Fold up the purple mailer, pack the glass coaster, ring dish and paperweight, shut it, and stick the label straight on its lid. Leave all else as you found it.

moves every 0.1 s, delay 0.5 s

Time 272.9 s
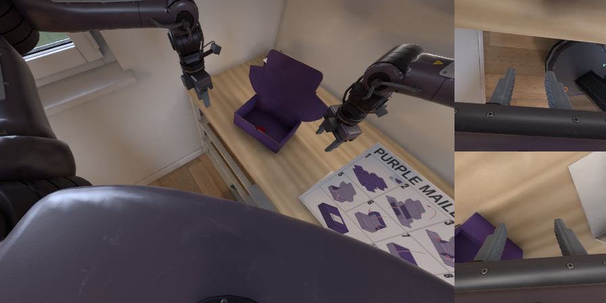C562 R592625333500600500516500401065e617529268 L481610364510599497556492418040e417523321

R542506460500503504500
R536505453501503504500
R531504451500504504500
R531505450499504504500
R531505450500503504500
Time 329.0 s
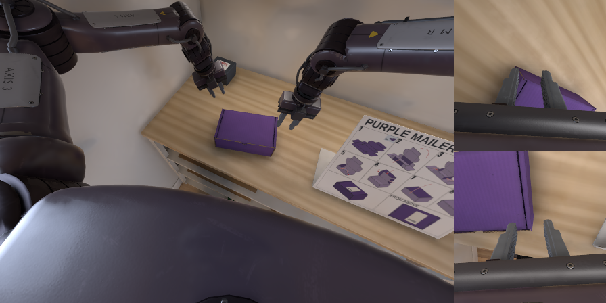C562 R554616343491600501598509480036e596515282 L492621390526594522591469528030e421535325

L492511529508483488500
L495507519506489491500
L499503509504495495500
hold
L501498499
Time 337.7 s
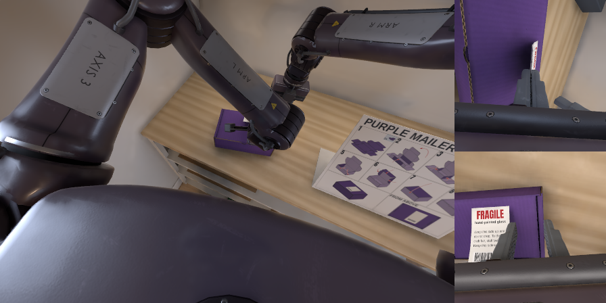C562 R549619362491600502598509480036e580521294 L526621349504570571515429569000e476521321

R493526499e490533506 L500506498
R499519498e496521503
R501509498
hold
hold
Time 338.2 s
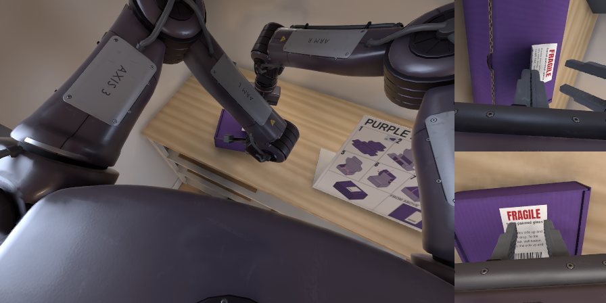C562 R531628364499600500598501480036e563529299 L525630346504570571514429569000e480527322

L500500499500500500513
hold
hold
hold
hold
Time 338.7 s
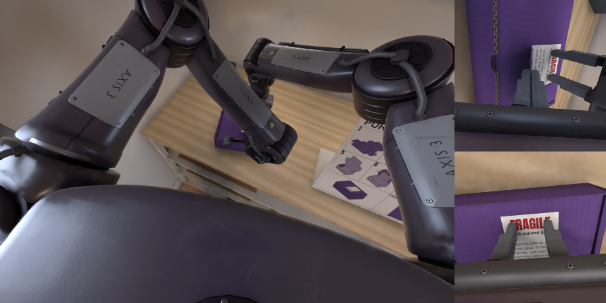C562 R529636364500600501598500480036e561537301 L525632346504570571514429569000e481529322

hold
L499494494
L497484484e503487495
L488476482e502472490
L473472487e492460489
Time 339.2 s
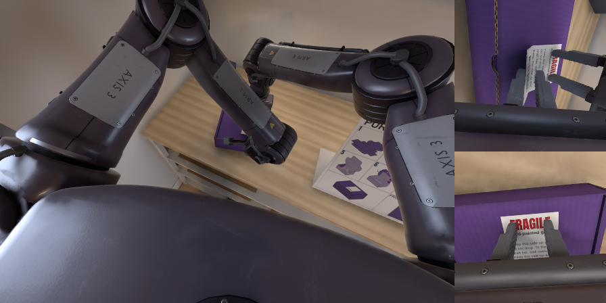C562 R529635364500600500598500480036e561537301 L525632346504570571514429569013e481529322

R500500496 L459473496498501502500e474457493
R499492493 L452477504495504505500e449464502
R497490485 L449483511493508507540e425476509
R495494476 L450489518492512508540e412484505
R495503476 L451494522491514509540e410490495
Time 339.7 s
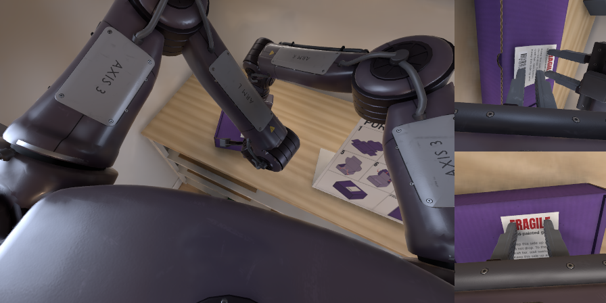C562 R529635364500600501598500480036e561537301 L521625341504570571514429569013e481522320

R498510486 L454497525490514509540e415497487
R500511494 L458499525490515508540e422509484
L463499524490516508537e429523484
R501499496 L470500520491515507500e445529487
R500490493 L478500514492513505500e464524490
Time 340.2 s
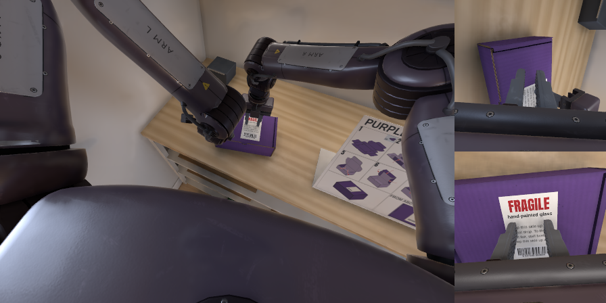C562 R527633357500600500598500480036e567534300 L495615346505578562532440573021e451505319

R499487486 L487499507495509504500e482515495
R497494475
R497504475 L500498499500501501500
R499512486
R499513495
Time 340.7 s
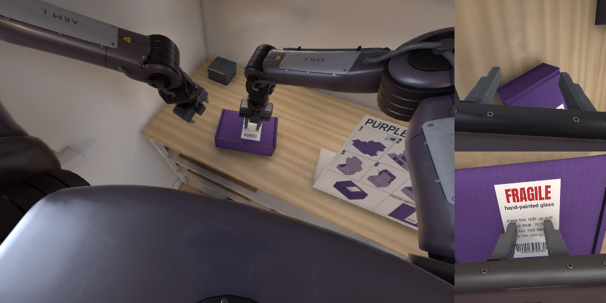C562 R527635354500600500598500480036e570534300 L475615359509589545559459569080e411512311

hold
R499504499
hold
hold
hold
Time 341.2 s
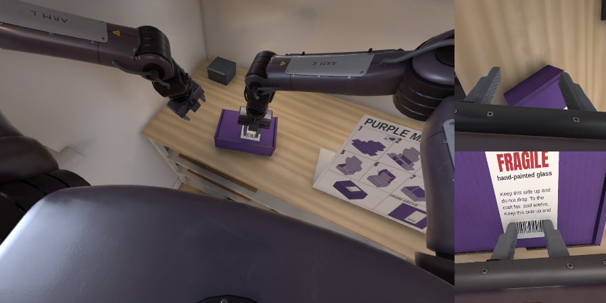C562 R526636345500600500598500480036e574533299 L472615361509591541565463567080e405515310

hold
hold
L501499499
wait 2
L501500500
R499502499
R499490499
R500475500500500500540
R505460503500500500540
R510454507500500500540
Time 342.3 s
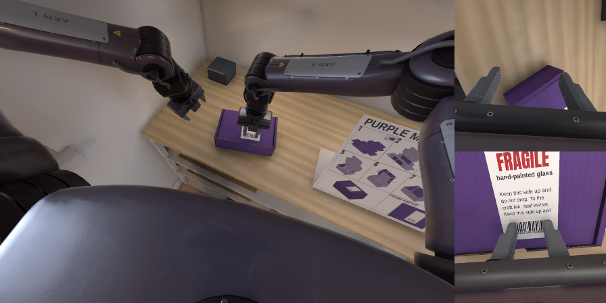C562 R526636346500600500598500480036e574534299 L472615361509591541565463567080e405515310

R519457516500500500540
R526464524500500500530
R527472526
R523478523
R518483517
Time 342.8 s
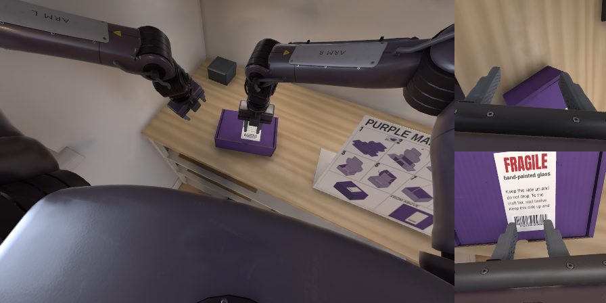C562 R526626346500600500598500480036e576528297 L473615361509591541565463567080e405515309

R513487511
R507493504
hold
hold
hold
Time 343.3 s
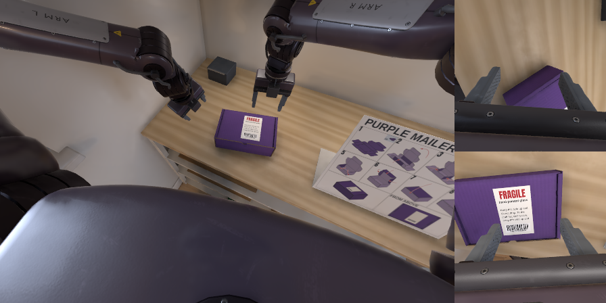C562 R538608358500600500598500480080e575520295 L473615361509591541565463567080e405515310

hold
hold
R501500498
R502500498
hold
R501500498
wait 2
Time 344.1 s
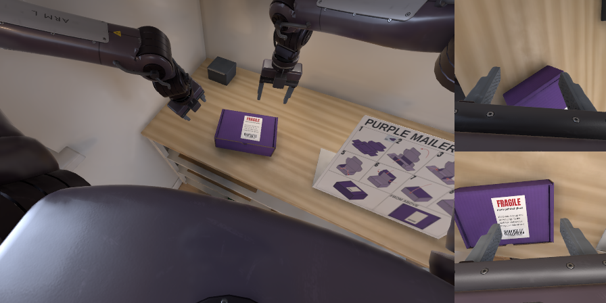C562 R541604362500600500598500480080e573519295 L473615361509591541565463567080e405515309

hold
hold
hold
hold
hold
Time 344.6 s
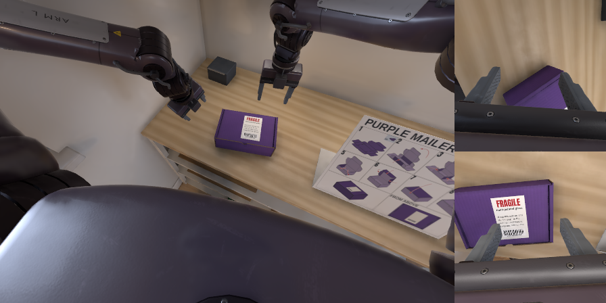C562 R542605362500600500598500480080e573519295 L473615361509591541565463567080e405515310

hold
hold
hold
hold
hold
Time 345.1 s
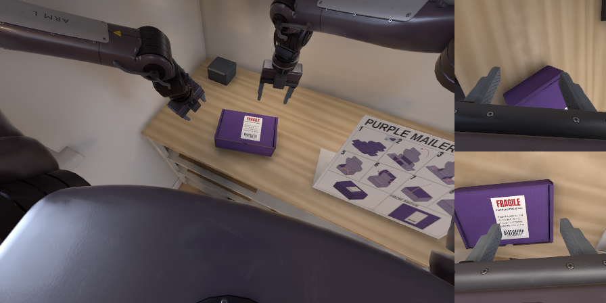C562 R542605362500600500598500480080e573519295 L473615361509591541565463567080e405515310

done
